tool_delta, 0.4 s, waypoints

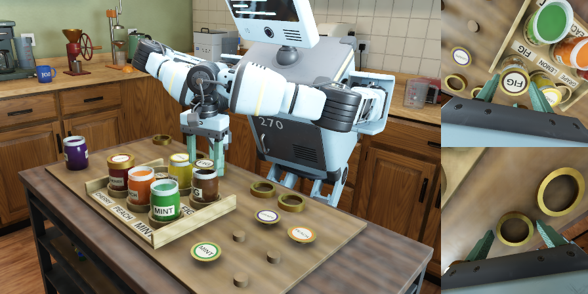R -8 486 1072, 0 100 0, -25 0 97, 90. L -35 373 851, 0 100 0, -89 0 46, 62. Base. Camera 516, 0 37 93, 100 -1 0

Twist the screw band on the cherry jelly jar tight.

R500500503500500500500 L498500514500500500490 B500500500
